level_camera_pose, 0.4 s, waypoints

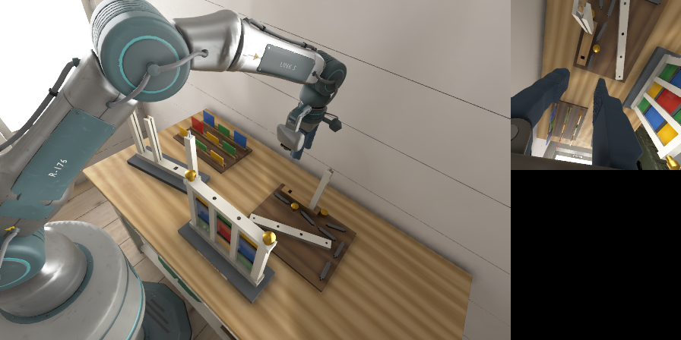R 177 483 528, 0 100 0, -61 0 -79, 43. Base. Camera 1500, 8 73 68, 99 -11 0
R544621382500600500439500421043 B500500500

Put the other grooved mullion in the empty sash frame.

R571624375501600500436501423043
